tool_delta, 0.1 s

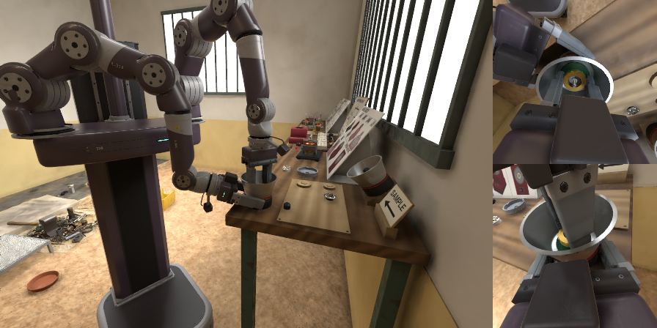R 34 309 617, 94 33 10, 11 0 -99, 84. L 39 273 617, 0 100 0, 87 0 50, 42. Base. Camera 332, 0 31 95, 100 0 0

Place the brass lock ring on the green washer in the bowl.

R500500500500500500490 L501499500500500537490 B500500500
